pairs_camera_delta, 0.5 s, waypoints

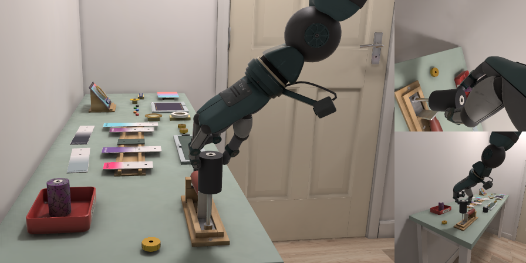R 21 44 677, -20 76 62, -91 10 -41, 20, tips 14 22 124, 15 69 125, 7 45 63. Base. Camera 1147, 1 -97 -26

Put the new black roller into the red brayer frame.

position x=-3 y=+5 z=+3 rotation rx=+0.3 ry=+0.6 rz=+0.1 grip=-16 thumb thumb_x=+2 thumb_y=+15 thumb_z=-3 index index_x=+2 index_y=-15 index_z=-4 middle middle_x=+0 middle_y=-1 middle_z=+0 | base forward=+1 left=+0 turn_left=+0.0
